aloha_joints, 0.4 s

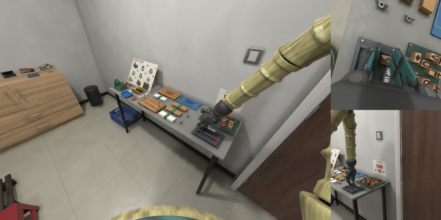R joints 140 21 2 117 33 -4 83, 730 -276 52, 37 24 -90, 73 -67 12, 32. Torso joints 567. Base. Camera 137 -2 640, 79 -2 -61, -2 -100 0
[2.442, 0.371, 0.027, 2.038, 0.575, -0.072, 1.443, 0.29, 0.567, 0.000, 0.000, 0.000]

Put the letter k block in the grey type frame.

[2.425, 0.376, 0.027, 2.022, 0.579, -0.107, 1.446, 0.20, 0.567, 0.000, 0.000, 0.000]
